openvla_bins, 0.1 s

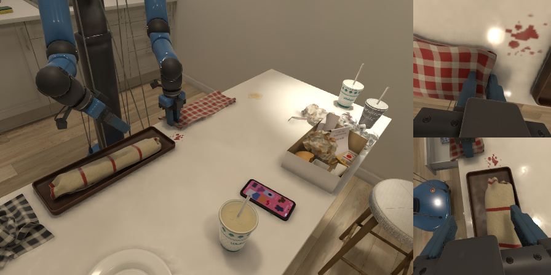R -286 -50 842, 41 40 82, 73 40 -56, 94. L -133 -67 1065, -5 76 65, -71 43 -56, 22. Base. Camera 1560, 9 -77 -63

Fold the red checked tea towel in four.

128 128 128 128 128 128 255 128 128 129 128 128 128 44 128 128 128
